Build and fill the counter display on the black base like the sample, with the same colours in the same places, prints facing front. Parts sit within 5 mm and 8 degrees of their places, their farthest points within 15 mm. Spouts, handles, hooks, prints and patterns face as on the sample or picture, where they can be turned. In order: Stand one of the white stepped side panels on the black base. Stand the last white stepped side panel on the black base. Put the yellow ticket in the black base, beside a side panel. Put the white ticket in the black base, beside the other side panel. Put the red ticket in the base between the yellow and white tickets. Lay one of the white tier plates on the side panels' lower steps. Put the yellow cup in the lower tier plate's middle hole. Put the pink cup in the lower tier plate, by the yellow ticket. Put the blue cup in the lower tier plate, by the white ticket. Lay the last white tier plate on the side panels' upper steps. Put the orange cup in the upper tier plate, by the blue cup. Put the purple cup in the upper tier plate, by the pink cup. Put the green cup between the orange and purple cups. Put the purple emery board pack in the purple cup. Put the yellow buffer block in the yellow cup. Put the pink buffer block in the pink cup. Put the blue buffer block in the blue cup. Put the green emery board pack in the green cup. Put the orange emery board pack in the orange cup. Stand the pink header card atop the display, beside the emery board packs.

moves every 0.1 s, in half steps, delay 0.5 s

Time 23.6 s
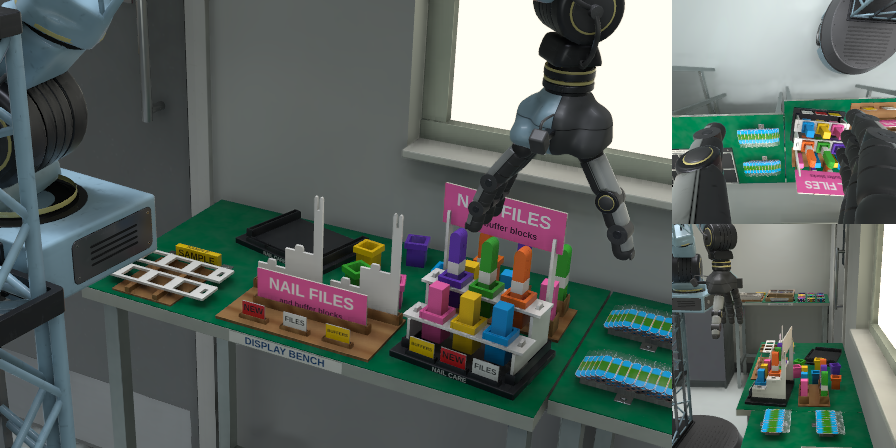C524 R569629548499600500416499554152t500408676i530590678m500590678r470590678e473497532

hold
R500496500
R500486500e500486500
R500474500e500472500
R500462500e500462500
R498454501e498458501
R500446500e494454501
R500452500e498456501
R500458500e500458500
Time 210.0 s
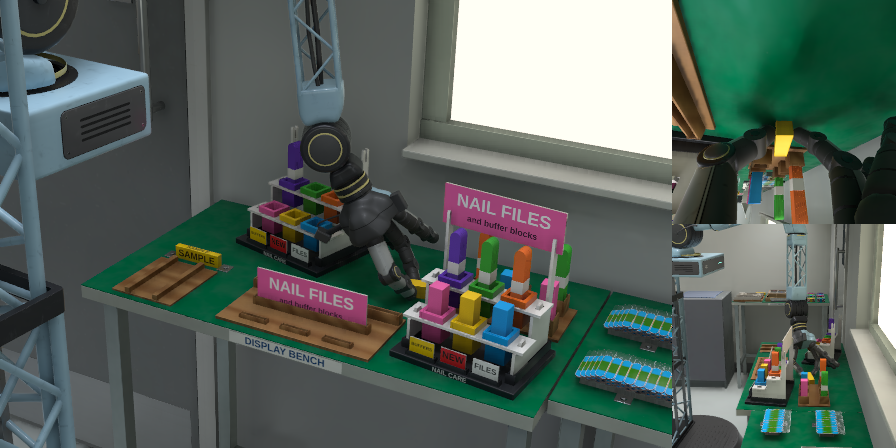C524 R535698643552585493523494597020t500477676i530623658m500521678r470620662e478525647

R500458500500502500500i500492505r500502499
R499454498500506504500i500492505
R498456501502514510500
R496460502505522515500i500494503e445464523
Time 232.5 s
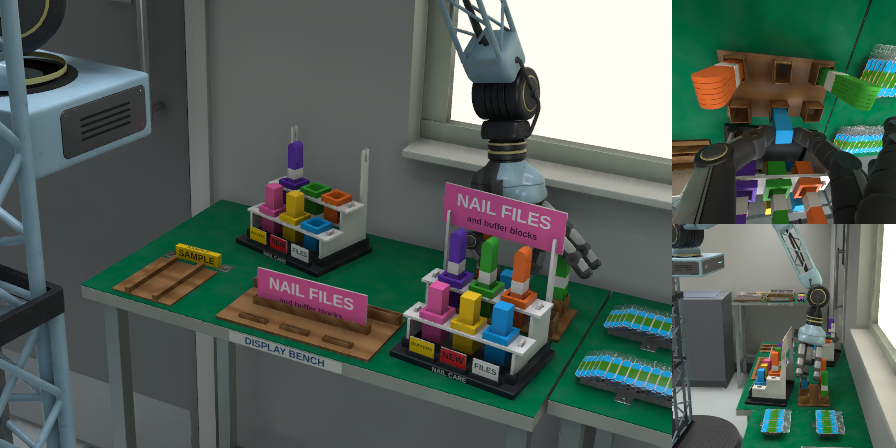C524 R572681621507597477589484458021t500476676i530624657m500520679r470624657e512518600

R500484500i500495504r500492506
R500470500i500494504r500492506
R500458500500498500500i500493505r500492505
R498452501500494500500i500495503m500489496r500492505e489462485
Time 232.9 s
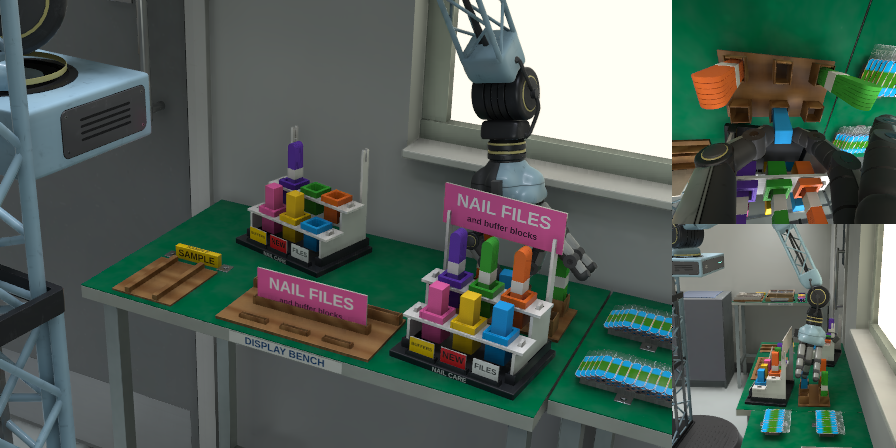C524 R572681621507597477589484458019t500476675i530615665m500518677r470619662e512518600

R494452505500482500500r500492505e487458486
R490452511500470500500i500501499r500492505e484456490
R483454516498464501500e481456491
R480454520498464501500
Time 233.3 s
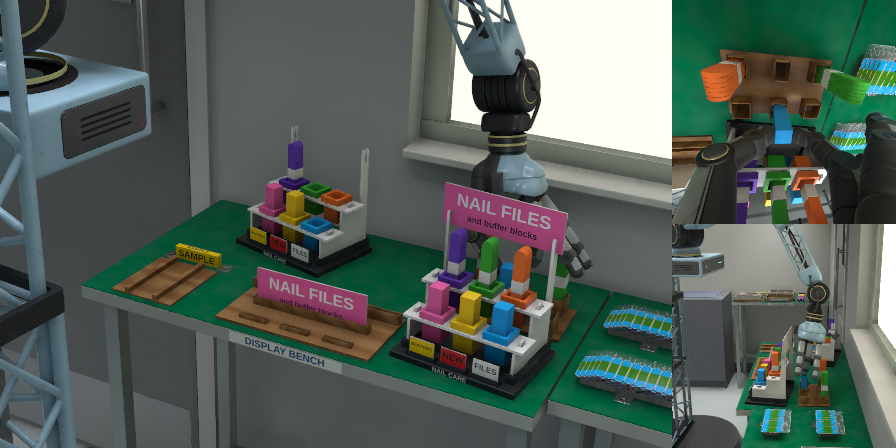C524 R572675621507597477589483458019t500477676i530608670m500519678r470610669e511514599

R479456523500464500500
R477456526501464502500
R475458527501464502500
R477458526500464500500
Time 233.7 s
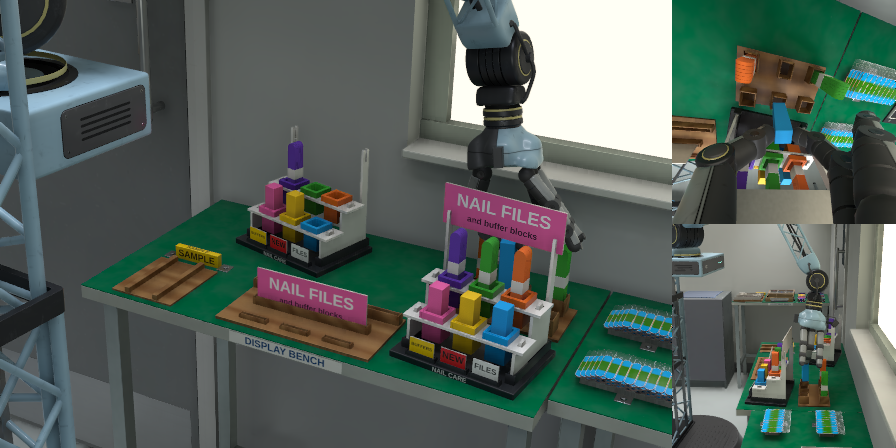C524 R570665623511597478596483477019t500477676i530602674m500519678r470601674e507504597

R475458527498464501500
R472460530498464501500
R472462530501462502500e483466481
R469464527501462502500e486468478
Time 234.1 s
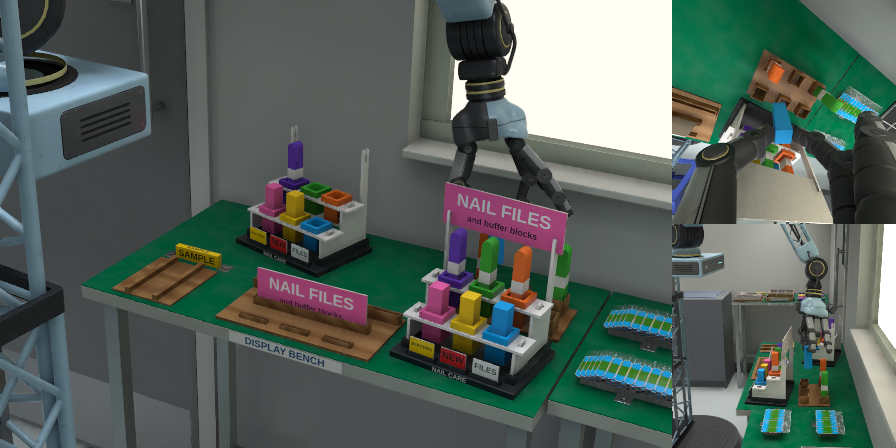C524 R565656628516597483599484504019t500477676i530603673m500519678r470599675e502494595

R468466526500464500500e483468481
R464468527500464500500
R461472526499464503500
R461474524499464503500
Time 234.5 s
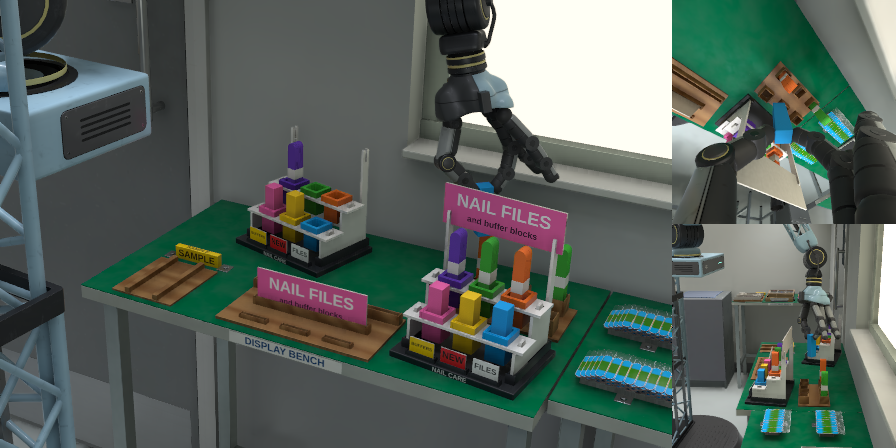C524 R559647635521597488594484531019t500477676i530603673m500519678r470599675e497486593

R458480523501464502500
R453484523500464500500
R451488522500462500500
R450492521501462502500
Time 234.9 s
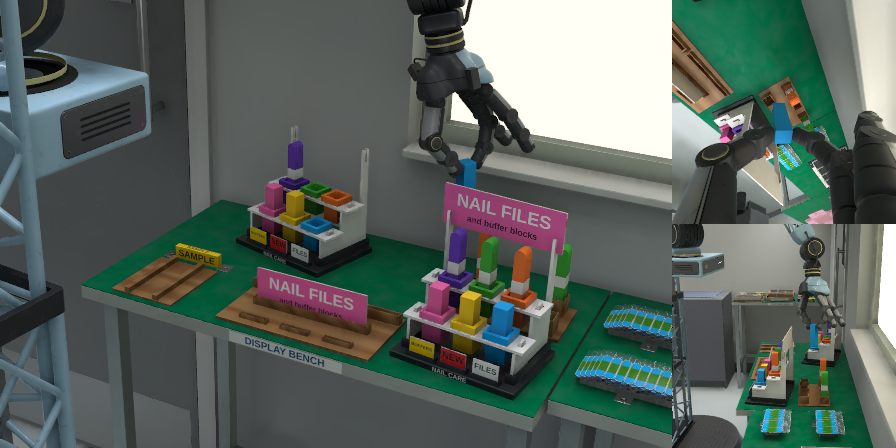C524 R552640641523597494581485556019t500477676i530603673m500519678r470599675e493480590

R451496518501464502500e494488487
R448500517500464500500e494492492
R449504519500464500500
R448504521499462503500
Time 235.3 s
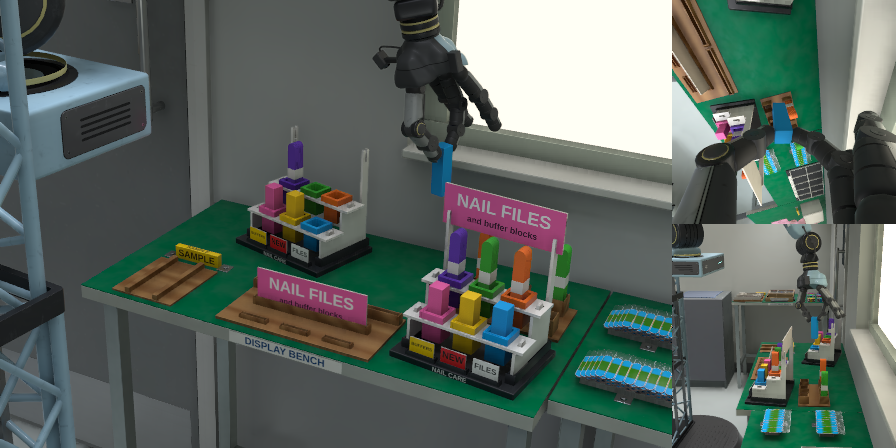C524 R541636647523597501560485579019t500477676i530603673m500519678r470599675e489475589

R451504522499462503500
R453506522500464500500
R452508524500464500500
R452508526500464500500
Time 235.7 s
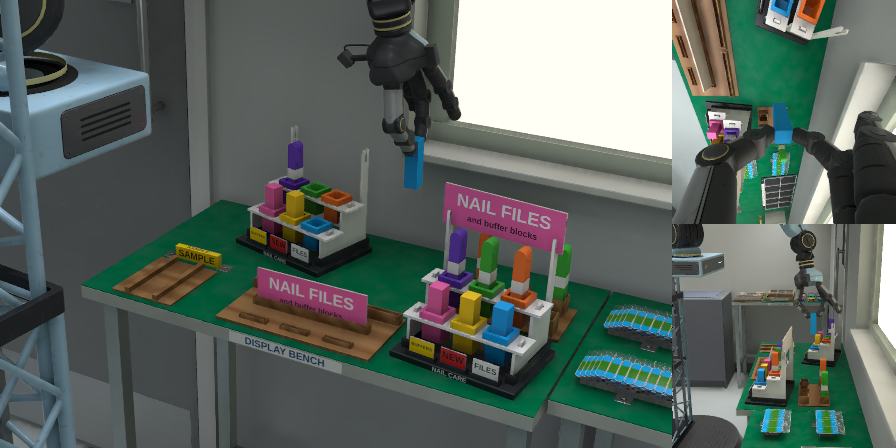C524 R531636650522597507539485591019t500477676i530603673m500519678r470599675e487473587

R456510524501464502500
R458512528501464502500e513512500
R459514530500464500500e517516503
R457516531500462500500
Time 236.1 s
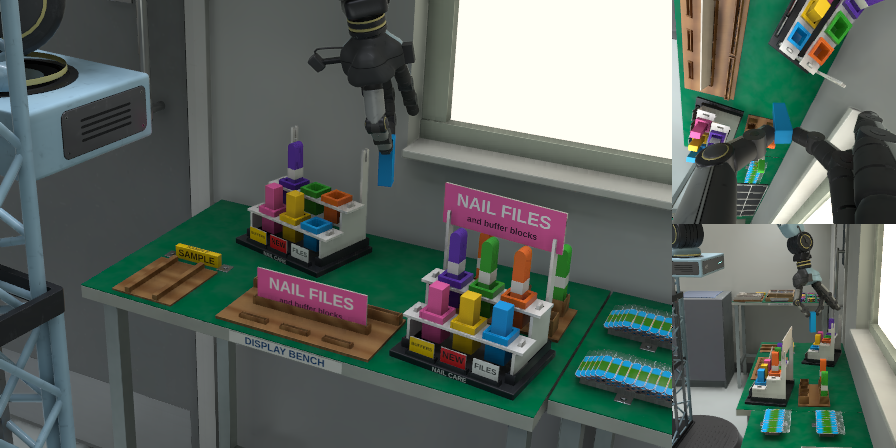C524 R520637656519597512512485598019t500477676i530603673m500519678r470599675e486472588

R458518528500462500500
R460518527500464500500
R462524528498464501500
R464530527500464500500
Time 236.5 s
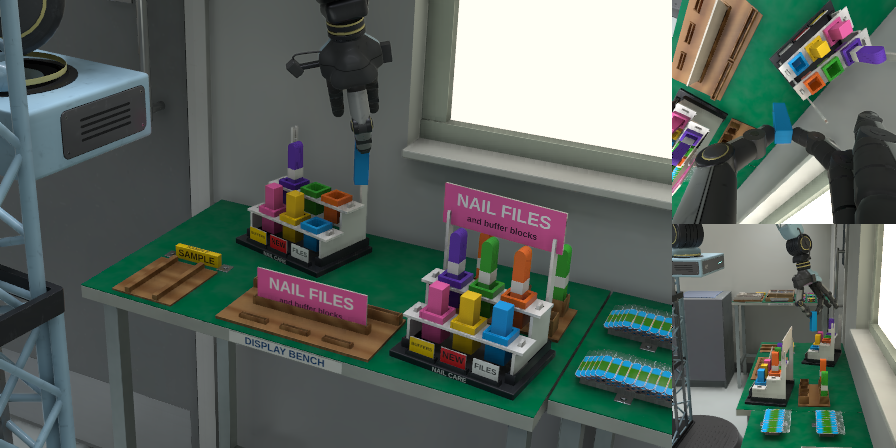C524 R511640662515597517485485598019t500477676i530603673m500519678r470599675e488474589

R469536523501464502500
R473540519501462502500e534544507
R481544515500464500500e536548506
R487546510500468500500e532548507
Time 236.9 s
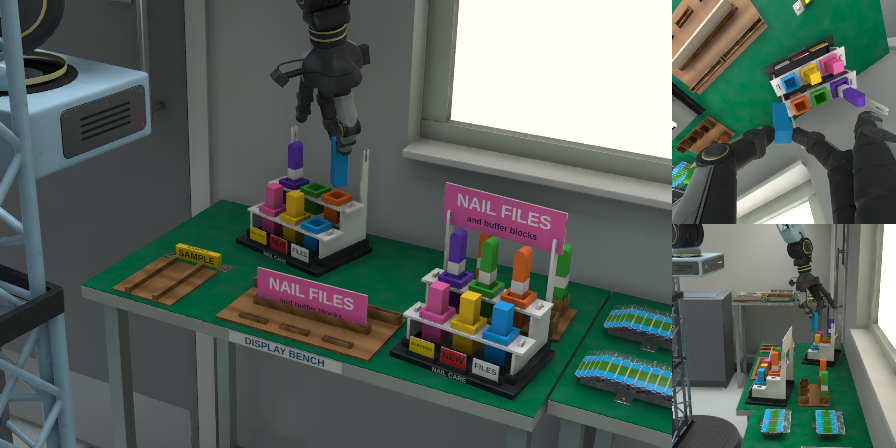C524 R502644668510598520458486590019t500477676i530603673m500519678r470599675e492479592

R494538505500476500500e524538504
R498524501502486499500e516524501
R500510500502494499500e509510500
Re501502502
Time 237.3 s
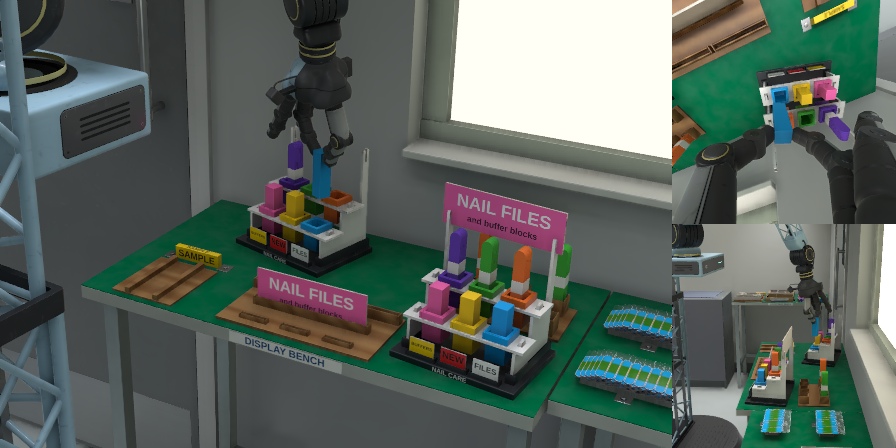C524 R496653673504598521435486575019t500477676i530603673m500519678r470599675e498488594

R500500500
hold
R500500500
R498508501
